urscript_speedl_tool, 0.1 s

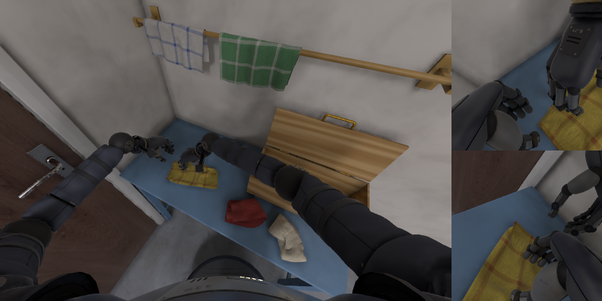R -154 670 411, 2 100 0, -98 2 20, 52, tips 15 13 124, 21 81 126, 4 80 125, -13 81 122, -28 83 110. L -261 617 450, 10 99 0, -45 5 -89, 30, tips 15 -24 124, 21 -69 125, 4 -69 125, -13 -70 122, -28 -71 109. Base. Head 0 52. Camera 719, 0 79 61, 100 0 0

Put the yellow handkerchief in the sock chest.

speedl(in_tool([0.000, 0.000, 0.000, 0.00, 0.00, 0.00]), a=5) # right
rq_move(116) # right
set_thumb([0.000, 0.000, 0.000]) # right
set_index([0.000, 0.000, 0.000]) # right
set_middle([0.000, 0.000, 0.000]) # right
set_ring([0.000, 0.000, 0.000]) # right
set_little([0.000, 0.000, 0.000]) # right
speedl(in_tool([0.000, 0.000, 0.000, 0.00, 0.00, 0.00]), a=5) # left
rq_move(176) # left
set_thumb([0.000, 0.000, 0.000]) # left
set_index([0.000, 0.000, 0.000]) # left
set_middle([0.000, 0.000, 0.000]) # left
set_ring([0.000, 0.000, 0.000]) # left
set_little([0.000, 0.000, 0.000]) # left
set_base([0.000, 0.000, 0.00])
set_head([0.00, 0.00])
